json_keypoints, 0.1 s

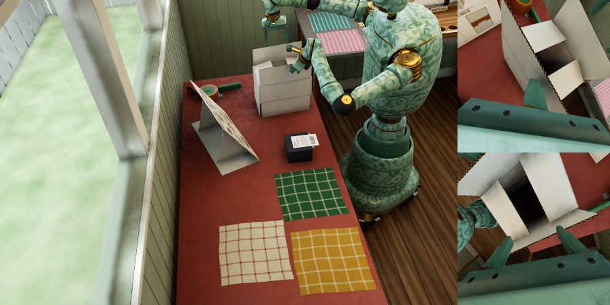R 565 -167 323, -9 10 -99, 98 -18 -11, 89. L 513 18 274, 36 -49 -80, -58 -79 22, 0. Base. Camera 744 1640 1353, 6 -72 -70, -99 3 -11
{"right": {"points": [576.5, -179.9, 441.9, 512.1, -157.5, 329.2, 618.2, -177.3, 317.0]}, "left": {"points": [469.9, 76.4, 369.3, 507.2, 10.0, 276.0, 518.7, 25.7, 271.6]}, "base": [0.0, 0.0, 0.000]}

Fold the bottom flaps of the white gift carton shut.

{"right": {"points": [571.5, -163.1, 437.9, 505.1, -152.5, 322.2, 623.3, -159.1, 314.5]}, "left": {"points": [469.8, 76.3, 369.2, 507.1, 9.9, 275.9, 518.6, 25.6, 271.5]}, "base": [-0.1, 0.1, 0.000]}
